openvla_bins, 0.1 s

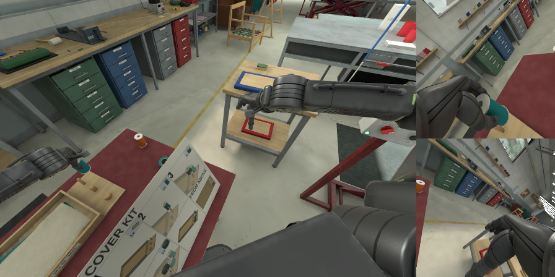R 126 -78 536, -4 53 85, -31 -81 49, 81, tips 13 -11 103, 18 86 105, 3 90 106, -10 90 102, -23 88 86. L -509 95 605, -9 56 83, 66 66 -37, 35, tips 13 -14 104, 17 -60 105, 3 -62 106, -11 -55 102, -23 -56 92. Base. Head -18 50. Camera 679, 0 -64 -77

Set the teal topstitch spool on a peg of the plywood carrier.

128 128 128 128 128 128 255 128 128 128 128 128 128 128 128 128 128 128 128 128 128 128 122 130 126 128 128 128 63 128 128 128 128 128 128 128 128 128 128 128 128 128 128 128 128 128 128 128 128
